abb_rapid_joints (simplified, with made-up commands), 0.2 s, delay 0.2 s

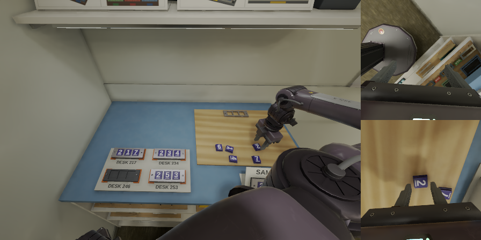R joints 82 111 -104 96 -69 0 9, 235 -604 50, 0 0 -100, -91 41 0, 43. L joints -33 9 -19 138 -39 -106 -27, 240 121 30, 7 10 -99, 99 7 7, 110. Torso joints 711. Base. Head -34 46. Camera 117 -48 643, 57 -39 -72, -57 -82 0
T_ROB_R: MoveAbsJ [82.4,110.7,-104.0,96.0,-68.6,0.4,9.0], v10, fine, tool0;
T_ROB_R: g_MoveTo 43.2;
T_ROB_L: MoveAbsJ [-32.7,8.6,-19.3,137.6,-38.9,-105.8,-27.0], v10, fine, tool0;
T_ROB_L: g_MoveTo 110.0;
Set_torso [710.6];
Set_base [0.0,0.0,0.0];
Set_head [-34.5,46.0];

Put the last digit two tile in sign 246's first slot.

T_ROB_R: MoveAbsJ [81.3,108.8,-107.5,94.5,-64.0,0.8,9.6], v80, fine, tool0;
